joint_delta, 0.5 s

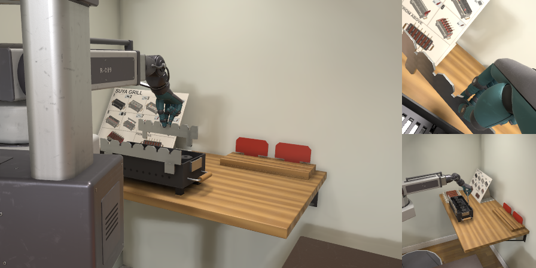R joints 18 91 26 -4 -54 6, 638 -186 189, -1 0 -100, 92 -39 -1, 0, tips 16 41 122, 23 58 122, 5 53 123, -8 28 64, -17 31 56. Torso joints 682. Base. Camera -675 -403 427, 98 7 -20, 8 -100 3

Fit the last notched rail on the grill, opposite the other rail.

R535498499634514309500t498513494i499495499m500492496r500500498l500500501 B500500500
